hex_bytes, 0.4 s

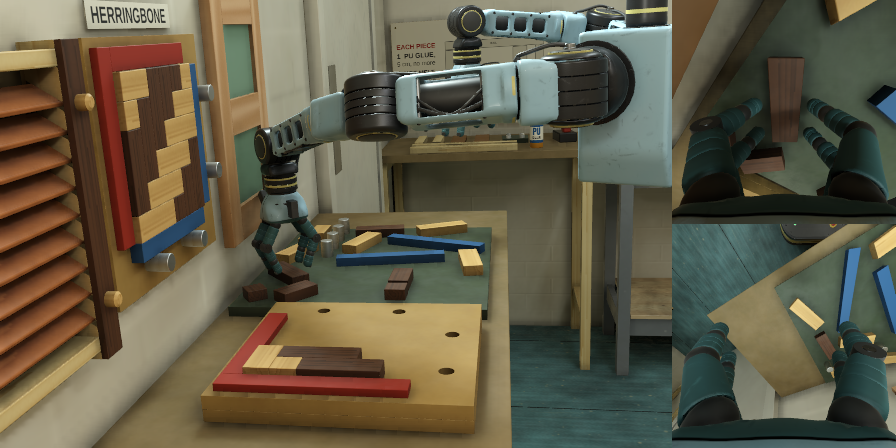R 276 214 1662, 0 100 0, -65 0 -76, 112, tips 19 -66 131, 19 66 131, -19 66 131, -19 -66 131. L -117 407 1368, 1 100 0, 87 0 50, 46, tips 18 31 131, 19 -30 131, -19 -31 131, -19 31 131. Base. Camera 462, -2 24 97, 100 7 0

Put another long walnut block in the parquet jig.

7FC7FF8028008008000008008008008008008008008008008008008007FD80087C80280D800975800800800800800800800800800800800800800800800
